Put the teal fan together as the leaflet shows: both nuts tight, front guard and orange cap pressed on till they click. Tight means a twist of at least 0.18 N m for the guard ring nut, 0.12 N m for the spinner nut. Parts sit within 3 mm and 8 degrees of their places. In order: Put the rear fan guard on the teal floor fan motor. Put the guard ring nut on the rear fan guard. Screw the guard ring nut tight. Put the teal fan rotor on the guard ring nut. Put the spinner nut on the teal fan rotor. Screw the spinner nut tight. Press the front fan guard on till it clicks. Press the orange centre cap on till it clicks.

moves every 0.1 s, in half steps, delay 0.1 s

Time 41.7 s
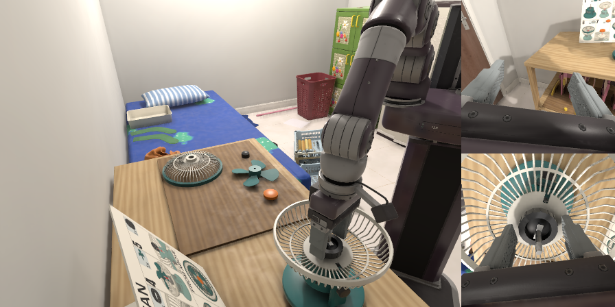C528 R545609351500600500441500419066e577506394 L674596341433508426431530566094e737537350

R500498502502386500500
R500498502502384500500
R501498502502384500500
R501500502502384500500
R500498502502384500500
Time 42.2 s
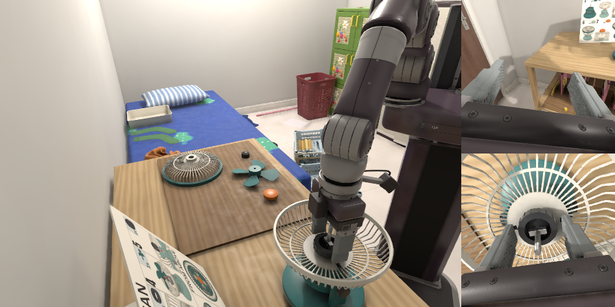C528 R545609351500600500544500410066e577507394 L674596341433508426431530566094e737537350

R500498502502384500500
R500498502502384500500
R501498502502386500500
R501498502502384500500
R500498502502384500500
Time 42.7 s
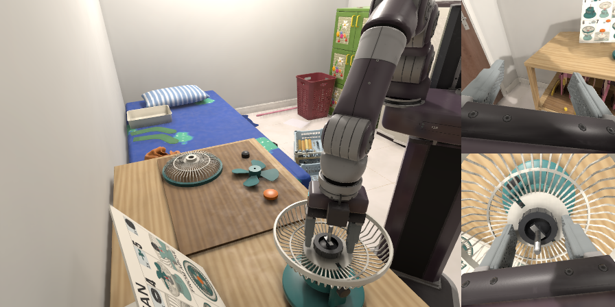C528 R545609351500600500599500488066e577507394 L674596341433508426431530566094e737537350

R500500502500384500500
R500500502500384500500
R501498502502384500500
R501498502501386502500
R500498502501384502500
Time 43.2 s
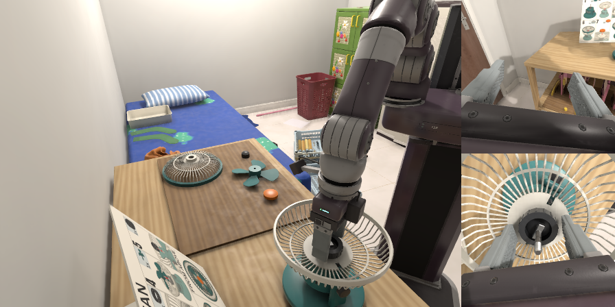C528 R545609351500600500556500583066e577507394 L674596341433508426431530566094e737537350

R500498502502384500500
R500498502502386500500
R500498502500388500500
R501498502500424500500
R501498502500472500500
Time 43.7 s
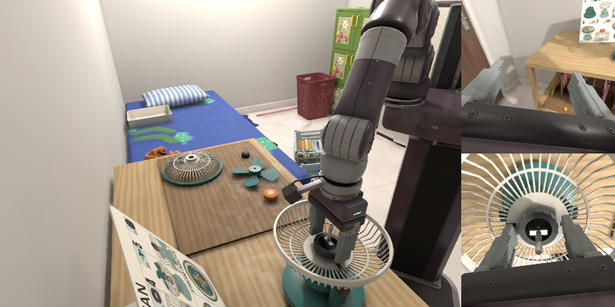C528 R545609351500600500452500588066e577507394 L674596341433508426431530566094e737537350

R500498502
hold
R500498502500500500460
R501498502500500500460
R501498502500500500460
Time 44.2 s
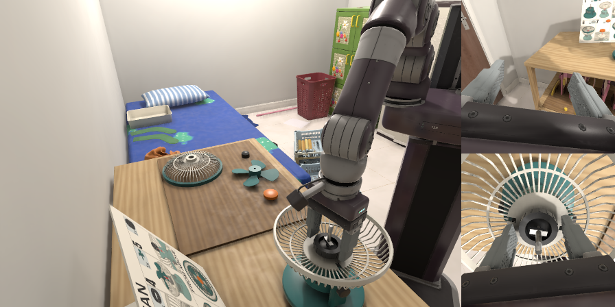C528 R545609351500600500441500581054e577507394 L674596341433508426431530566094e737537350

R501498502500500500490
R501498502500504500490
R501498502500540500490
R501498502498584500500
R501498502498608500500
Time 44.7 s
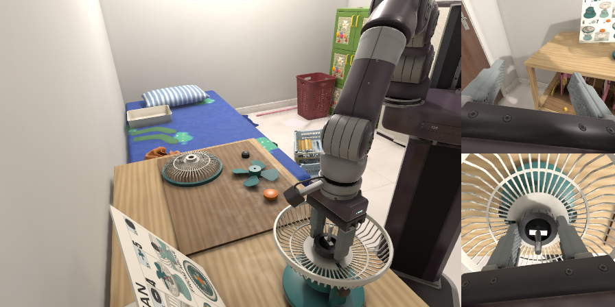C528 R545609351500600500470500595053e577507394 L673596341433508426431530566094e737537350

R501498502498614500500
R501498502496614499500
R501498502496616501500
R501498502496616501500
R501500502496616501500
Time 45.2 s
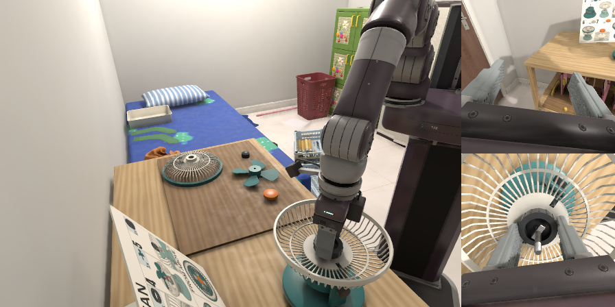C528 R545609351500600501562499578053e577507394 L673596341433508426431530566094e737537350

R501500502496616501500
R500498502498616501500
R500498502498616501500
R500498502498614501500
R500498502498614501500
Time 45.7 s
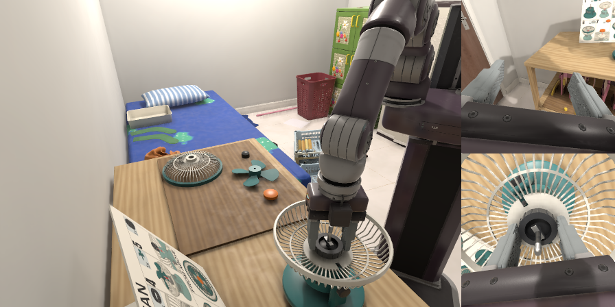C528 R545609351501600500598499480053e577507395 L674596341433508426431530566094e737537350

R500498502498614501500
R500498502498616500500
R500498502498616500500
R500498502498616500500
R500498502498614500500
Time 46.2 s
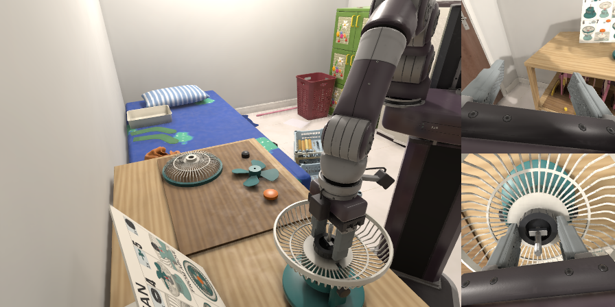C528 R545609351500600501527501404053e577507395 L674596341433508426431530566094e737537350

R500498502496614499500
R500498502496616501500
R500498502496616501500
R500498502496616501500
R500498502496616501500
